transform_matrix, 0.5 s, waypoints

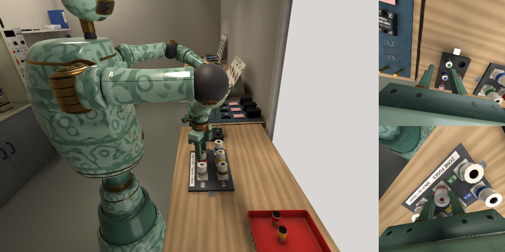R 378 -77 70, 1 0 -100, 68 73 0, 34. L 530 200 107, 0 0 -100, -21 -98 0, 38. Base. Camera 234 -763 563, 13 88 -46, 98 -18 -6
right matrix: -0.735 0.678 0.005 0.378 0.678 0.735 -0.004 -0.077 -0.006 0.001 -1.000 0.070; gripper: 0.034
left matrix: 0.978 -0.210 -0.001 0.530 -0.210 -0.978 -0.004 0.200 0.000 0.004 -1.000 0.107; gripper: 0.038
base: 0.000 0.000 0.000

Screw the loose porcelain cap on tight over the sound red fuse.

right matrix: -0.532 0.847 0.006 0.378 0.847 0.532 -0.005 -0.077 -0.007 0.002 -1.000 0.070; gripper: 0.024
left matrix: 0.981 -0.195 0.000 0.530 -0.195 -0.981 -0.007 0.201 0.001 0.007 -1.000 0.106
